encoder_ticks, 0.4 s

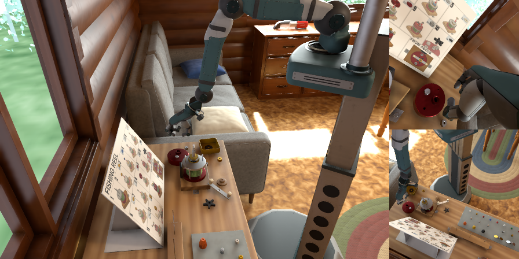R joints -25 76 94 -27 0, 549 250 114, -1 0 -100, 91 42 0, 16, tips 17 25 106, 17 68 108, 6 43 74. Torso joints 939. Base. Camera -72 1126 839, 44 -72 -54, -86 -51 -1
1759,2917,3114,1742,2053,16,17,25,106,17,68,108,6,43,74,939,0,0,2048

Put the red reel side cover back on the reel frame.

1760,2976,3063,1731,2051,16,17,25,107,18,69,108,6,43,74,939,0,0,2048
